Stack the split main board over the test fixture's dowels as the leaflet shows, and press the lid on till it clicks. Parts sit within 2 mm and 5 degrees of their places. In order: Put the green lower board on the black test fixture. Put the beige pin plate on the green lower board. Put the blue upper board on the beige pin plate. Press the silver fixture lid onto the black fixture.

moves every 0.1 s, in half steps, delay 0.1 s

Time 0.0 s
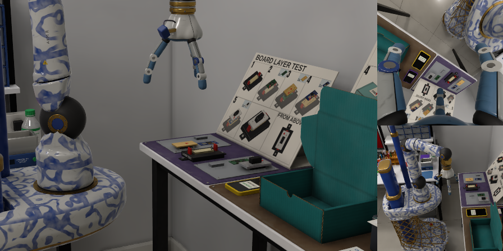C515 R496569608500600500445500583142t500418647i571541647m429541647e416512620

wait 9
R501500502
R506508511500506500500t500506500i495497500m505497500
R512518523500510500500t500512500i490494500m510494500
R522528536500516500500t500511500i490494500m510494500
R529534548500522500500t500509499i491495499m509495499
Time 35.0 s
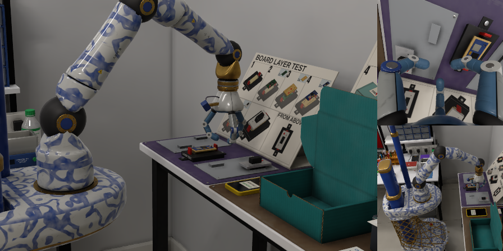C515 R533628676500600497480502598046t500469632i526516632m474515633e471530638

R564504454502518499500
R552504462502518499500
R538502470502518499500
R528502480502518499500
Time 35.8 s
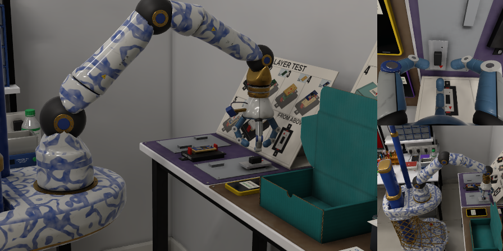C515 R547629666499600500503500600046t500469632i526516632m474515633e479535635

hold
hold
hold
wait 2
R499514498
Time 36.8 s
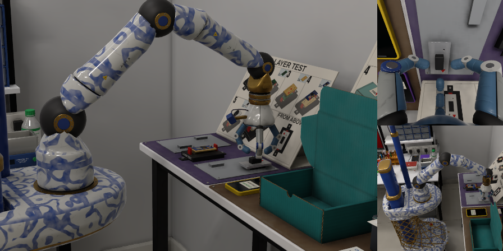C515 R547636665500600500504500600046t500469632i526516632m474515633e480537635

R500518500500502500500
R500512500
R500508500
hold
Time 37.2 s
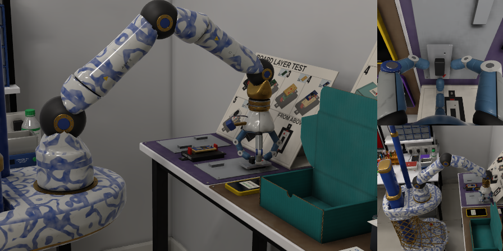C515 R547639665500600500505500600046t500469632i526516632m474515633e481538635

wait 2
Rt500504500i496497500m505497499
Rt500510500i491494500m510494500
Rt500510500i490494500m510494500
Rt500505500i496498500m504498500
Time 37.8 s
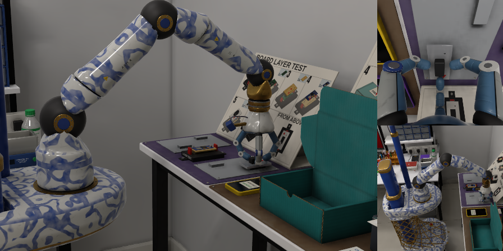C515 R547639665500600500505500600032t500476632i521512632m480512633e481538635

Rt500501499i498499498m502499498
Rt500498500i498499500m502499500
Rt500503501i496498501m503498501
Rt500504501m503498501
Rt500505500m502499500
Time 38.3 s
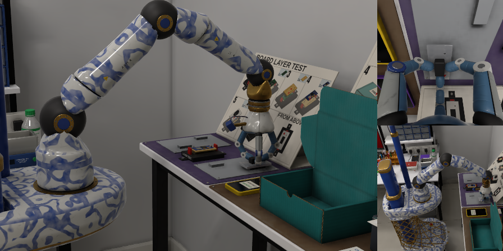C515 R547639665500600500505500600020t500480633i515509633m485508633e481538635

Rt500501499i498499498m502499498
Rt500502498i496497497m504497497
hold
Rt500503498i495496497m504498498
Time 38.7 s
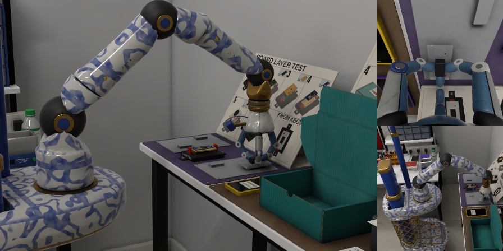C515 R547639665500600500505500600019t500481632i514509632m487507632e481538635

R500498500
R500496500t500503499i497497498m502500499
R500492500
R500488500
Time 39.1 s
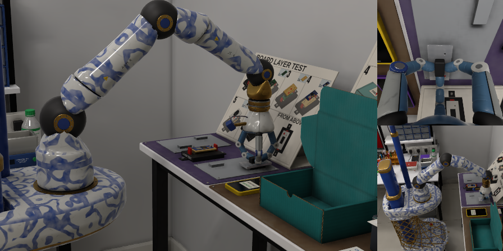C515 R547638665500600500505500600018t500481633i515509633m487507632e481537635

R500486500
R500482500
R499476498t500503498i496496497m502499499
R499472498m503499499
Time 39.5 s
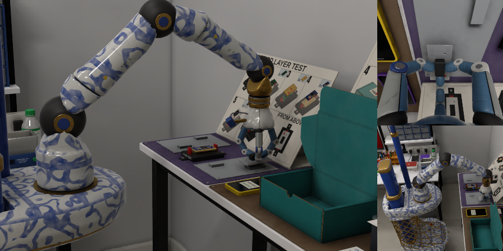C515 R547634665500600500505500600018t500481633i515509633m487508632e480536635

R500472500i495496497m503498499
R500478500t500504498
R500484500
R500490500
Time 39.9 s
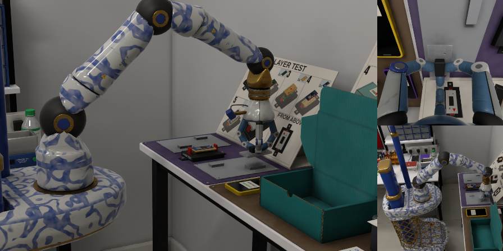C515 R547630665500600500505500600018t500481633i514509633m487507632e478535634

hold
hold
hold
R490500508i495495496m503499499
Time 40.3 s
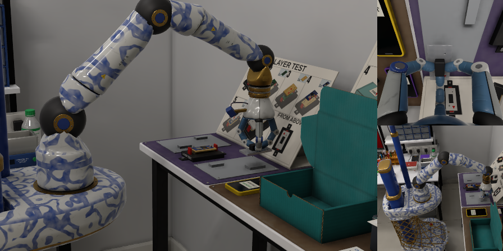C515 R547629665500600500505500600018t500481633i514509633m487507632e478534634

R480498513
R469498522
R462498530498500501500
R450498539
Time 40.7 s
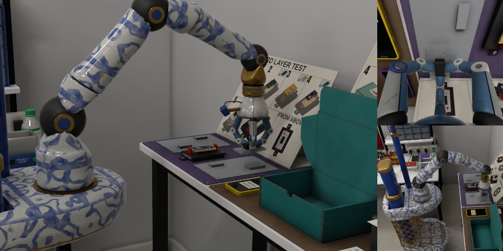C515 R541629669500600500505500600018t500481633i515509633m487508632e475532636

R441498546499500503500
R435498547
R434500550499500503500
R432500551i496495496m502499499
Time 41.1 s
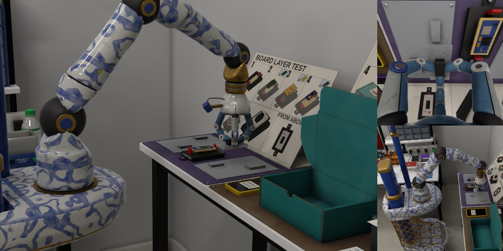C515 R528629679499600499505501600018t500481633i515509633m487508632e468528639

R436502549
R442504543499500503500
R451506536
R463506527499498503500
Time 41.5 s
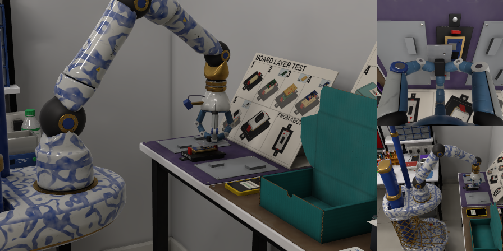C515 R516630689498600498505502600018t500481633i515509633m487508632e464526643

R474506519
R483504514499500503500
R488504511
hold
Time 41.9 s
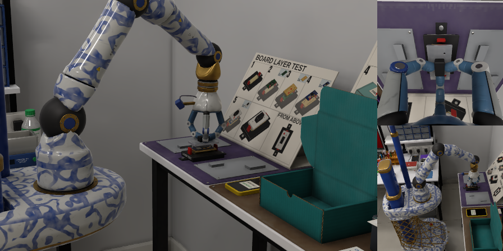C515 R511631692497600498504502600018t500481633i515509633m487508632e463526644

hold
hold
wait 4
R499500498501502497500
R501500497500504496500
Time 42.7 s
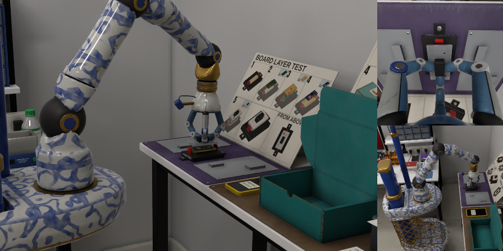C515 R511631692497600498505502600018t500481633i515509633m487508632e463526644

R502502499500504496500
hold
R500502500
R499502498
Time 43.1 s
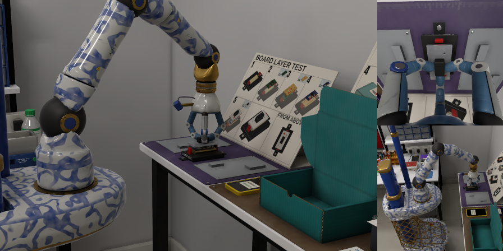C515 R511632692499600498506502600018t500481633i515509633m487508632e462526645

hold
R500502500
R500502500
R500504500
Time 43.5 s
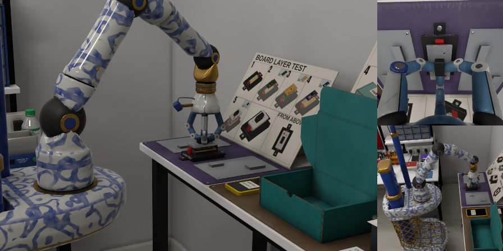C515 R511632692499600498506502600018t500481633i515509633m487508632e462526645

R500504500
R500504500
R500506500
R500508500
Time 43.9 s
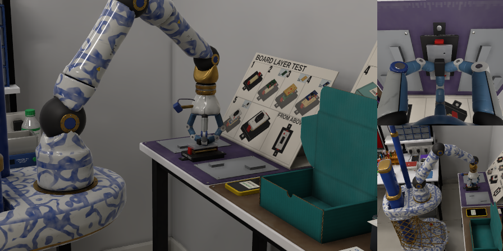C515 R511633692499600498506502600018t500481633i515509633m487508632e463526645

R500508500
R500512500
R500514500
R500516500t500504497m501499500
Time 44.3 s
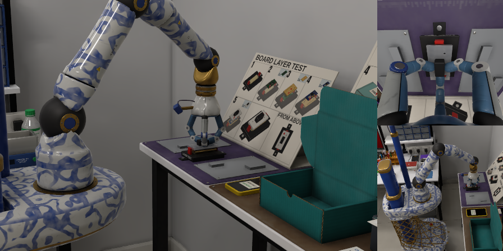C515 R511634692499600498506502600018t500481632i515509632m488507632e463527645

hold
hold
R499510498
R499504498
R499500498
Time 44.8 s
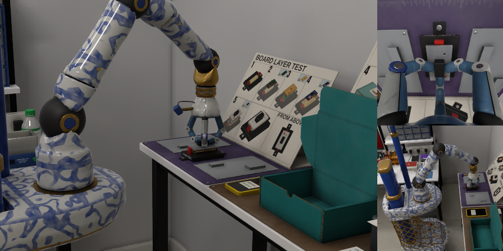C515 R511635692499600498506502600018t500480632i515508631m488507632e463527645

R497496499
R497492499
R499492498
hold
